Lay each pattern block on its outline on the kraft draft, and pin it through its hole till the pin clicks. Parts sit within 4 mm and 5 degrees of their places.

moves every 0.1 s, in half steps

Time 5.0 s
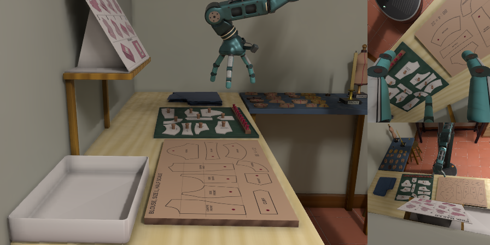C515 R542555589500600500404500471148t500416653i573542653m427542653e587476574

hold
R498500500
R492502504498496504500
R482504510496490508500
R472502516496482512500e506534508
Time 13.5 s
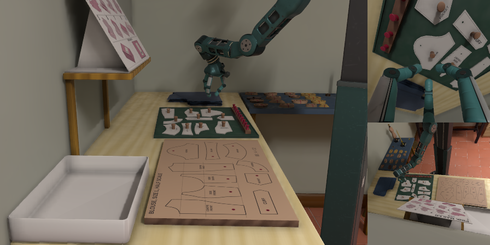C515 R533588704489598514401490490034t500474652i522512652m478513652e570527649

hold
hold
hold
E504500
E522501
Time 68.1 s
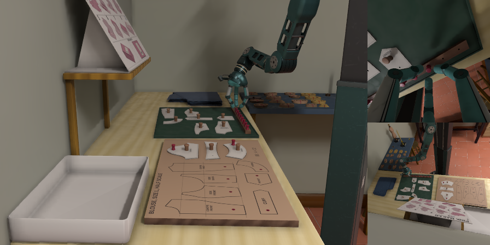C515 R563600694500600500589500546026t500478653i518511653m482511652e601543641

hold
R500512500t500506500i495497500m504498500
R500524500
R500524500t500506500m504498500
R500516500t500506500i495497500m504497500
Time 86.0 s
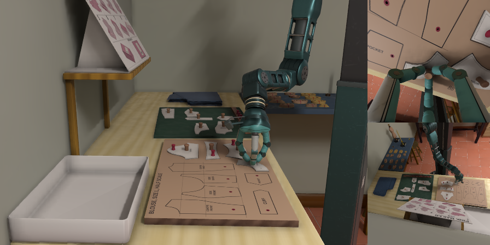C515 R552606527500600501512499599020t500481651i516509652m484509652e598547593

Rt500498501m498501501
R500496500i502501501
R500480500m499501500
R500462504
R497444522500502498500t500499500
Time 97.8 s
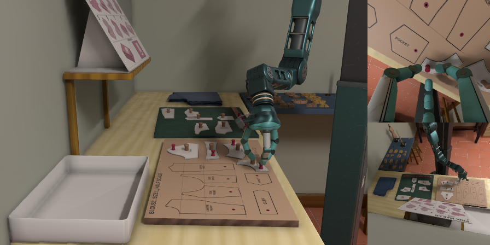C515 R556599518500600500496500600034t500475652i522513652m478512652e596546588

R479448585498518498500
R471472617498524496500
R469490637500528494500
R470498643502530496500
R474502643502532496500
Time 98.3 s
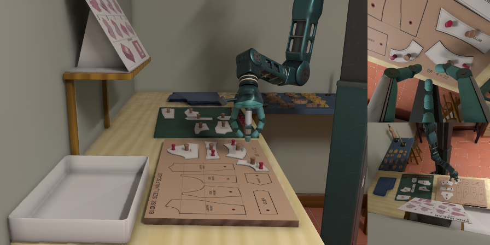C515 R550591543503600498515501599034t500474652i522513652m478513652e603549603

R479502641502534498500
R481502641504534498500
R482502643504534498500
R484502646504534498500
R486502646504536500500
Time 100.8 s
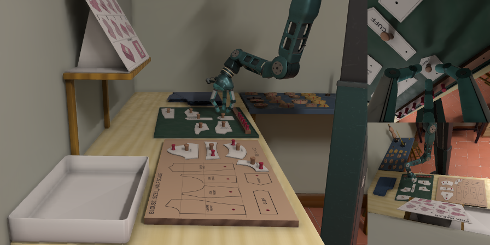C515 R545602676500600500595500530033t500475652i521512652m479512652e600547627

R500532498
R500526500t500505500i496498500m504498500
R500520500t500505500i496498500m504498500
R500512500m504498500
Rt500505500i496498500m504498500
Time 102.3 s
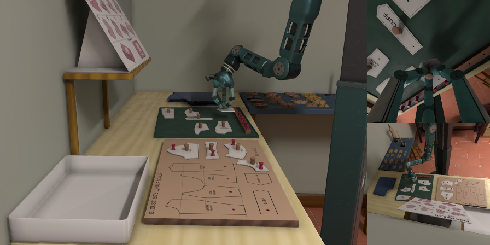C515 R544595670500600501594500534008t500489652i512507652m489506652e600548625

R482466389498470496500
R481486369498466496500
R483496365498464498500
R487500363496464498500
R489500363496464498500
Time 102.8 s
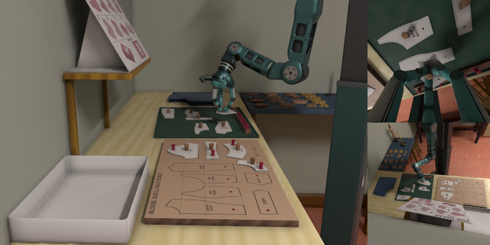C515 R540592637503600500579498561008t500489652i512507652m489506652e606550614

R491500364496464498500
R493500362496464500500
R495500362496464500500
R497500362496464500500
R499500364496464500500
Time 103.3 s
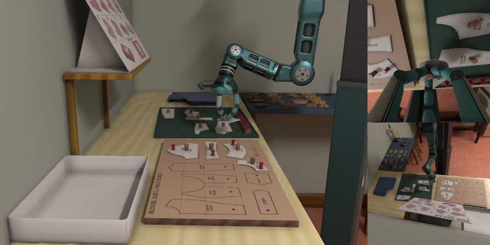C515 R539592602504600500556498583008t500489652i512507652m489506652e610550609

R501502364496466500500
R501502362496466500500
R503500360496466500500
R503500360496466500500
R505500362496466500500
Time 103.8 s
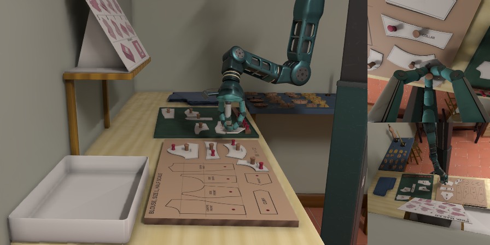C515 R540592567504600500528499596008t500489652i512507652m489506652e604550607

R507500362496466500500
R509500362496468502500
R511502360496468502500
R515502360498470502500
R517502361498470502500
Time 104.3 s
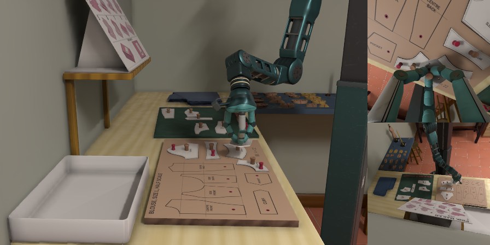C515 R543592535504600500503500600008t500489652i512507652m489506652e592546593

R521502363498470504500
R525504367498472504500
R527508375498474504500
R524514395498478504500
R519518419498482502500
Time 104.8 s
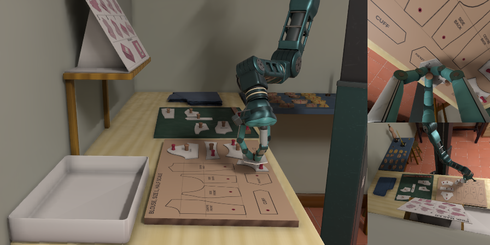C515 R550595502500600501478499597008t500489652i512507652m489506652e585538573

R510520448498490502500
R503518472498494502500
R502512490
hold
R500500502
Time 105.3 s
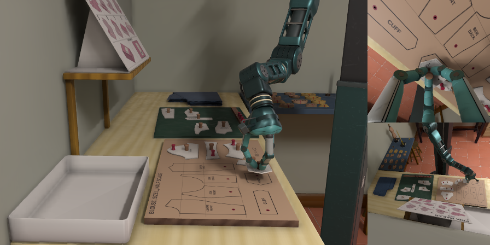C515 R552598496500600500474500596008t500489652i512507652m489506652e584534567

hold
R498502500
R500516500
R500528500
R500534500502502500500
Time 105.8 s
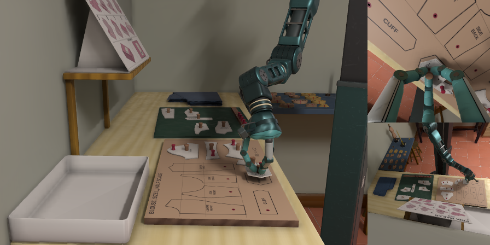C515 R552601496500600500474500596008t500489652i512507652m489506652e584534567

R500530500
R502522500500500500500
R500512500
R498504500
hold
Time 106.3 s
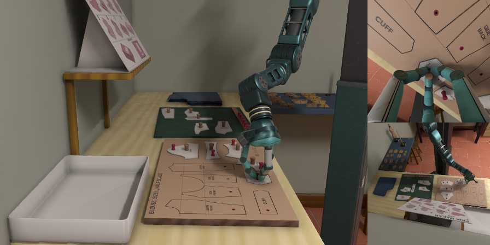C515 R551605496500600501474499597008t500489652i512507652m489506652e583533566

hold
Rt500506497i492495495m508495495
R502500500t500502499i497498499m503498499
Rt500499500i501500500m499500500
Rt500499500i501501500m499501500
Rt500498500i502501500m498501500
Rt500498500i502501500m498501500
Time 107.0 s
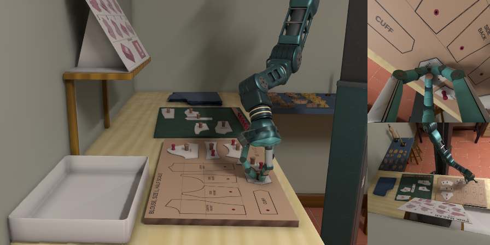C515 R552606496500600501474499597013t500487652i513508652m487507652e583533566

Rt500494500i505503500m495503500
Rt500493500m495503500
hold
hold
R500498500
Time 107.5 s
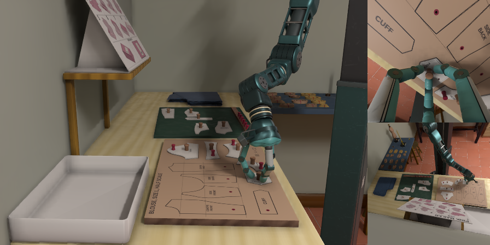C515 R552606496500600501474499597025t500479652i518511652m482510652e583533566

R500484500
R500466502
R498448512500502500500
R495442528500506498500
R487450566500512496500
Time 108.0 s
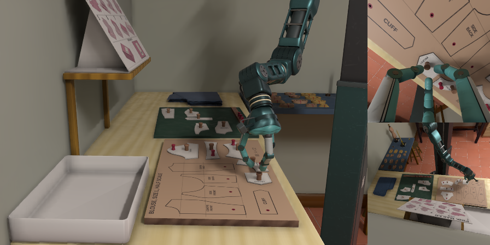C515 R551598498500600501475499597026t500479652i518511652m482510652e584535570

R484466601500518494500
R481484629500522494500
R483494637498524494500
R487500640500524496500
R491502638500524496500
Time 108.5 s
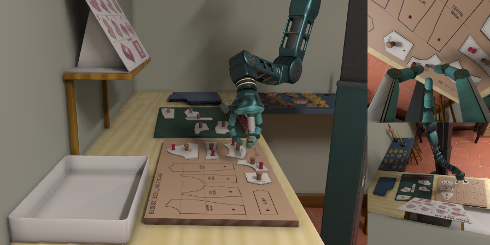C515 R547591529504600498494502600026t500479652i518511652m482510652e592546591

R497502638502526496500
R499502638502528496500
R501502638502528498500
R503502638502528498500
R507502638504530500500
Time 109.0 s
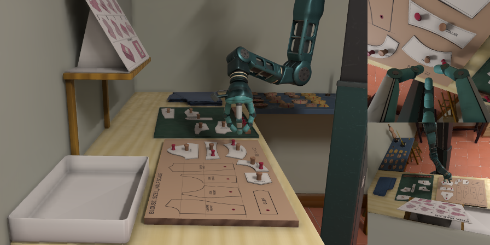C515 R547591564506600497518502598026t500479652i518511652m482510652e606550607

R509502638504530500500
R511502639504530500500
R511502639504532500500
R511502639504534500500
R511502639504534500500
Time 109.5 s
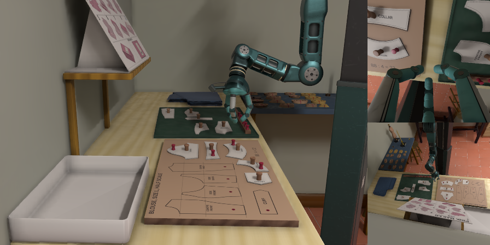C515 R549591599505600497545501589026t500479652i518511652m482510652e618550608

R515502639506532500500
R517502639506532500500
R519502639506534500500
R521502639506534500500
R525502637504534502500
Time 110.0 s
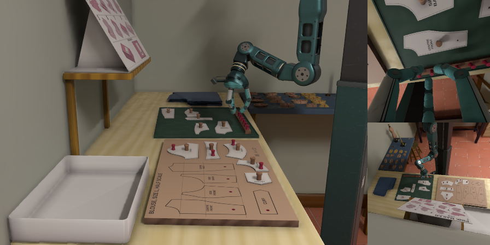C515 R554591634504600498569499572026t500479652i518511652m482510652e614550608

R529504637504532502500
R531510635504532502500
R531518627504530502500
R526526607504526502500
R521532583504520502500
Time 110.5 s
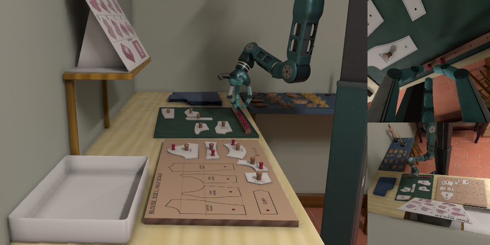C515 R562595666501600499586500551026t500479652i518511652m482510652e607550618

R514534553502512502500
R507530526502506500500
R502518510
hold
hold
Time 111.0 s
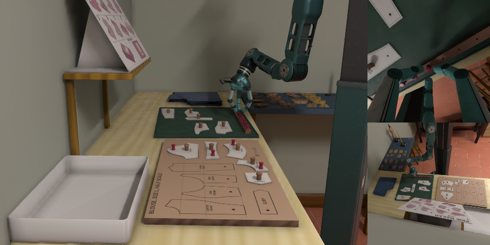C515 R563600673500600500589500546026t500479652i518511652m482510652e606549622

hold
R500512500t500504500i496498500m504498500
R500524502
R500526500m504498500
R500518500t500504500i496498500m504498500
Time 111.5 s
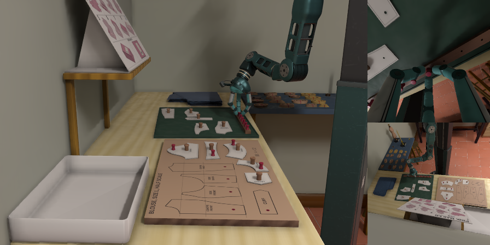C515 R563604673500600500589500546018t500483652i515509652m485509652e606549622

Rt500504500i496498500m504498500
Ri496498500m504498500
R500500500t500504500i496498500m504498500
Rt500504500i496498500
R500498500t500502499i496498498m504498498
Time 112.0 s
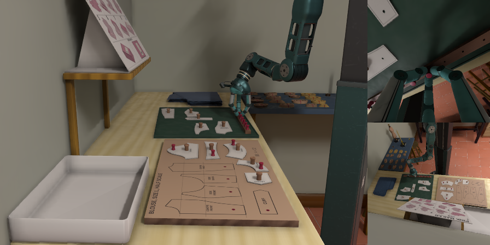C515 R563605673500600500589500546008t500488652i511506653m489506653e606549621

R500494500t500505497i492495495m509495495
R500478500t500507495i489494492m512493492
R498460498i490495494
R493442480500492500500m510494494
R486438453500482500500
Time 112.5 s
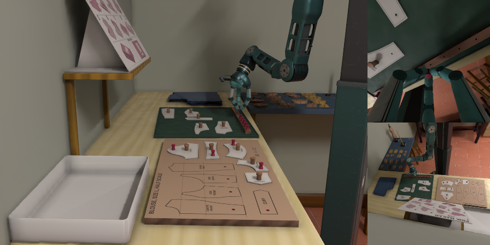C515 R563596671500600500587500550006t500488651i509505651m491505651e606549621

R475454413500468500500m509494494
R466474383498458498500
R463490366498452498500
R463498364498450498500
R469502363496448498500
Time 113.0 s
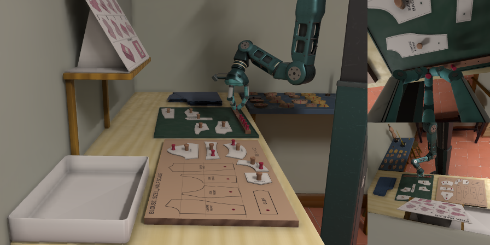C515 R554591640502600501562498579006t500488651i509505651m491505651e610550611

R473502361496446498500
R477500361494444500500
R479500359494444500500
R481500359494444498500
R483502359494444498500
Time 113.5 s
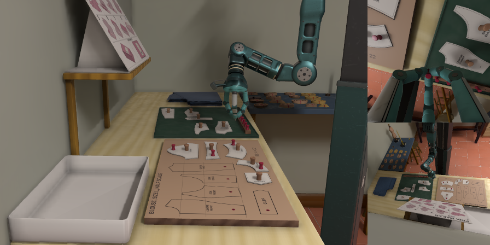C515 R549591605504600500517500599006t500488651i509505651m491505651e613550609

R483502359494444500500i492494495m509494494
R485502357494444500500i492494495m509493494
R487500357496446500500i492494495m509493494
R489500357496448498500i492494495m508493495
R491500358496448500500t500508496i492494495m508493495
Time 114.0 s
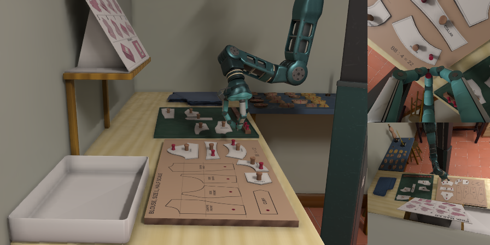C515 R546591569505600500470502595006t500488651i509505651m491505651e601549606

R494500356496448500500i492494495m508493495
R498500356496450500500i492494495m508493494
R502500356498450502500i492494495m508493494
R508500356498450502500i492494495m508493494
R511500358496450504500i492494495m508493495
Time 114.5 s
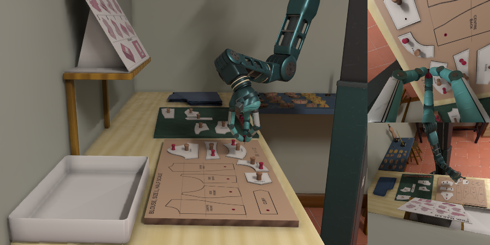C515 R547591536504600502435501576006t500488651i509505651m491505651e585543588

R515504362496454504500i492494495m508493495
R519510373496456504500i492494495m508493495
R518514401496466504500i493494495m508493495
R513516428496476504500i493494495m508492495
R506516460498486502500i493494495m508492495
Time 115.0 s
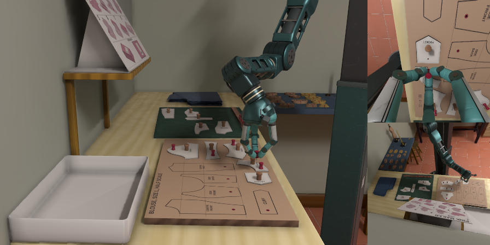C515 R551594507500600500412500548006t500488651i509505651m491505651e577531567

R503514478498492502500i493494495m508492495
Ri493494495m508492494
Ri493493495m508492494
Ri493493496m508492495
Ri493493496m508492495
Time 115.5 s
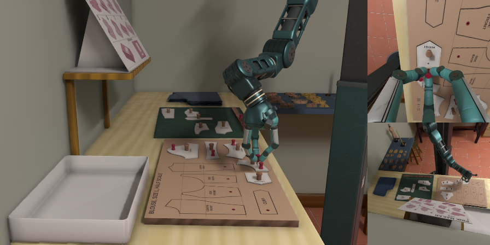C515 R551596505500600500411500547006t500488651i510505651m491505651e576528564

R500504500i493493496m507492495
R500518500i493493495m508492495
R500530502i493493495m508492495
R500532502i493493495m508492495
R500526500i493493496m508492495
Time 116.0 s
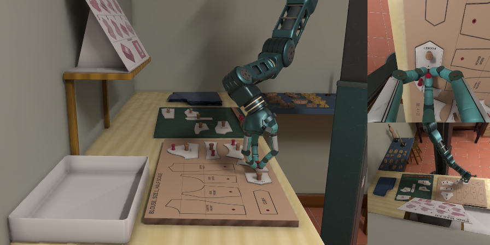C515 R551601505500600500412500547006t500488651i509505651m491505651e576527564

R500520500i493493496m508492495
R500514500i493493496m508492495
R500512500i493493495m508492494
R502510500i493493495m508492494
R502508502i493493495m508492495
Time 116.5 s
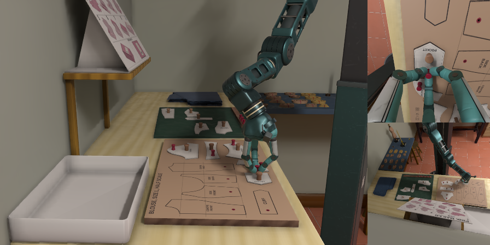C515 R551604505500600500411500547006t500488651i509505651m491505651e575526563

Rt500508496i493493496m507492495
Ri493493496m507492495
Ri493493496m507492495
R502508502t500510495i490491493m510490493
R502514502t500517490i481486486m519485486
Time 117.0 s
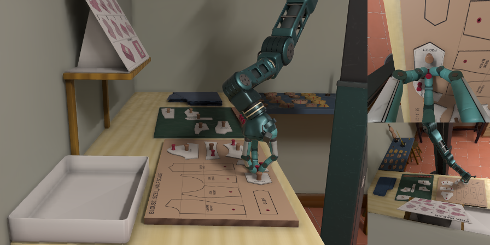C515 R551604505500600499412500547005t500489651i509505651m491505651e575526563

R504520504t500520488i478484482m522483482
R504524506i478484482m523483481
R504528508t500520488i478484483m522483482
R504534508i479485483m522483482
R504538510t500519489i476486482m525486481
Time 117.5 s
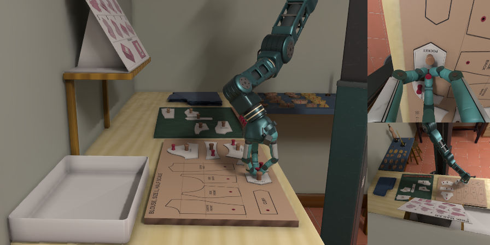C515 R552606505500600499411500547004t500489650i509505650m492505650e574525562

R504536510
R504534508
R502526506
R502516504
R500506502
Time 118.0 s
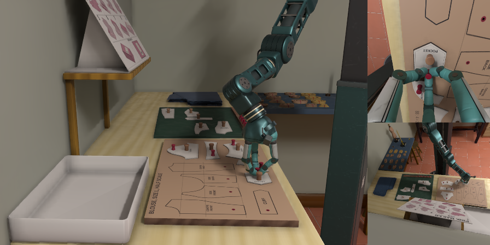C515 R552606505500600499411500547004t500489650i509505650m492505650e574525561

R498498500
R500496500
Rt500520488
hold
hold
R500500500t500510495i487492492m513492492
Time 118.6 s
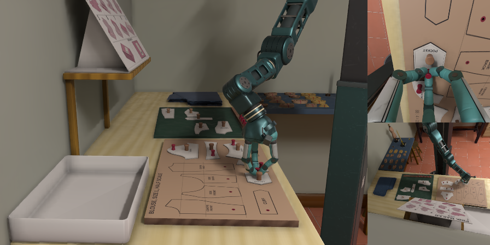C515 R552606505500600500412500547004t500489651i509505650m492505651e575525562

Rt500499500i499500500m501500500
Ri501500500m499500500
Rt500499500i501501500m499501500
R500502500t500499499i501501499m499501499
Rt500498499i502501499m498501499
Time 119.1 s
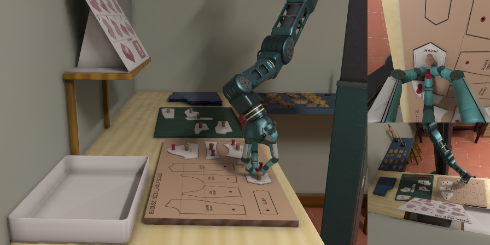C515 R552606505500600500412500547010t500486651i511506651m489506651e574525562

Rt500489500i510505500m490506500
R500498500t500488501i511506501m488507501
R500488500t500491502i509505502m490505502
R498474502
R494456506500498500500i502501501
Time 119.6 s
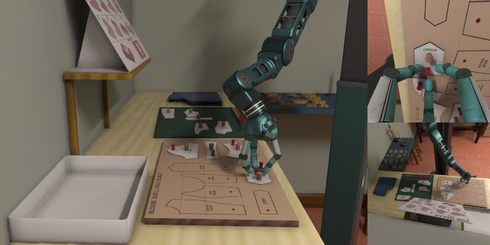C515 R551604505500600500411500547034t500474652i521512652m478513652e575526563

R481442515502496502500
R450444542504492504500
R419454569504488508500
R401474586504486510500
R394490590506486512500
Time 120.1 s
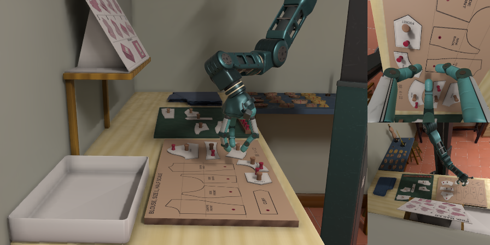C515 R537592517494600501408494539034t500474652i522512652m478513653e571528569

R394498590506486512500
R396498592506486512500
R398498592506488512500
R402498596506488512500
R406496600503488514500
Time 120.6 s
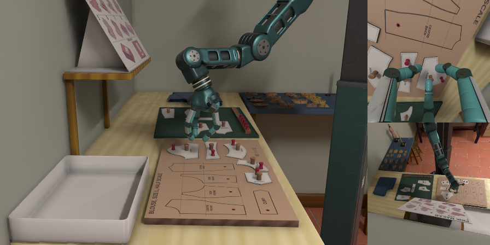C515 R507591544483598504405482527034t500474652i522512652m478513653e559524578

R410498605503488514500
R418498611504488512500
R426498615504486512500
R435498622504484510500
R445498626506482510500
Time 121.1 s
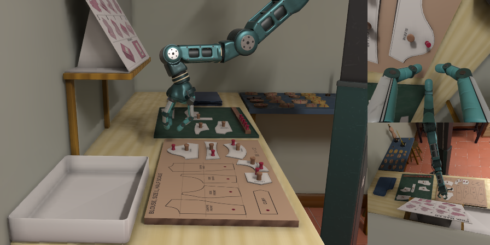C515 R489591570473596503405473516034t500474652i522512652m478513653e550521590

R455498630506480508500
R465500633508478506500
R473500635508476504500
R481500637510476504500
R489498638510474502500
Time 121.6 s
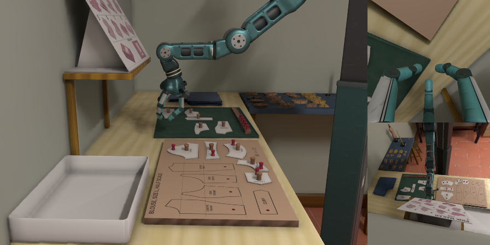C515 R480590608467594503406468493034t500474652i522512652m478513653e547520606

R499500636510474500500
R511500637510476498500
R523502635510476496500
R537502632510478492500
R549502626510480490500
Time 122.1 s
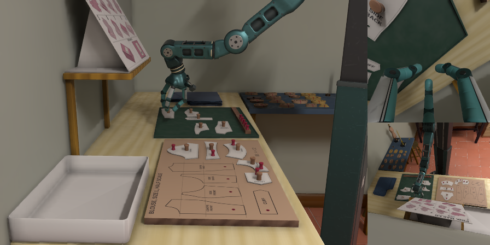C515 R485591643470595503408472471034t500474652i522512652m478513653e550522621

R568502617508484488500
R584506607509486486500
R595512592507492482500
R599518578507496482500
R588524557505498484500
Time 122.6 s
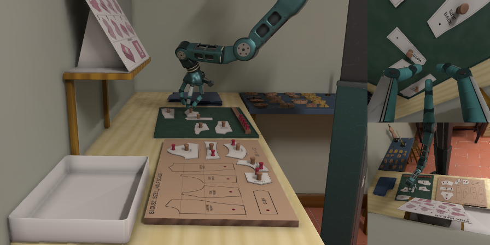C515 R508594668483598506409486461034t500474652i522512652m478513653e561530631

R572530541505500486500
R545530526
R526528513502502494500
R508516504
R502506502
